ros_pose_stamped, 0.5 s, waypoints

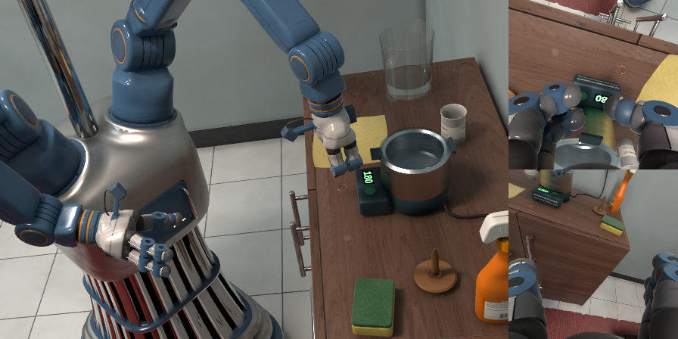R 427 -100 128, 70 64 -32, 72 -64 27, 115, tips 0 -72 116, 15 70 117, -15 70 117. L 533 232 127, 7 3 -100, -88 46 -5, 19, tips 0 22 108, 15 -20 109, -15 -20 109. Camera 1212 -428 940, -63 43 -65, 68 71 -18
right_pose: {position: {x: 0.4266, y: -0.1003, z: 0.1281}, orientation: {x: -0.708, y: -0.402, z: -0.566, w: 0.130}}
right_gripper: {position: 0.1146}
right_thumb: {thumb_x: 0.0000, thumb_y: -0.0716, thumb_z: 0.1158}
right_index: {index_x: 0.0153, index_y: 0.0704, index_z: 0.1174}
right_middle: {middle_x: -0.0153, middle_y: 0.0704, middle_z: 0.1174}
left_pose: {position: {x: 0.5334, y: 0.2319, z: 0.1275}, orientation: {x: -0.517, y: 0.855, z: -0.003, w: 0.038}}
left_gripper: {position: 0.0193}
left_thumb: {thumb_x: 0.0000, thumb_y: 0.0218, thumb_z: 0.1078}
left_index: {index_x: 0.0151, index_y: -0.0204, index_z: 0.1090}
left_middle: {middle_x: -0.0152, middle_y: -0.0198, middle_z: 0.1091}

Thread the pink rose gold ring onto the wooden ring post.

left_pose: {position: {x: 0.4895, y: 0.2564, z: 0.0545}, orientation: {x: -0.314, y: 0.949, z: 0.026, w: -0.009}}
left_gripper: {position: 0.0197}
left_thumb: {thumb_x: 0.0000, thumb_y: 0.0219, thumb_z: 0.1077}
left_index: {index_x: 0.0151, index_y: -0.0205, index_z: 0.1090}
left_middle: {middle_x: -0.0152, middle_y: -0.0192, middle_z: 0.1091}
